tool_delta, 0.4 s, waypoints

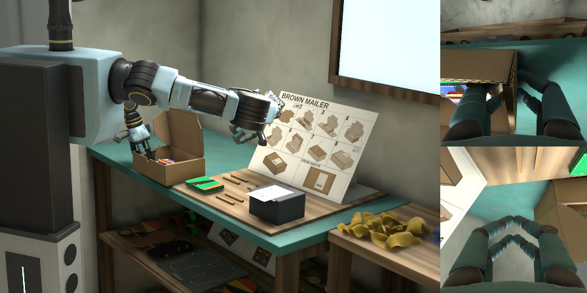R 71 556 2006, -40 64 65, -85 0 -53, 0, tips 19 -6 131, 19 7 130, -19 6 130, -19 -7 130. L -251 682 2120, 28 96 2, -52 14 84, 5, tips 19 11 130, 19 -10 130, -19 -10 129, -19 11 130. Base. Camera 1561, 0 28 96, 100 -2 0

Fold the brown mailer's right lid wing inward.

R500500500500501500500t500502499i500496499m500497499r500503499 L501506497499499495495t500477487i500534476m500532478r500466478 B500500500
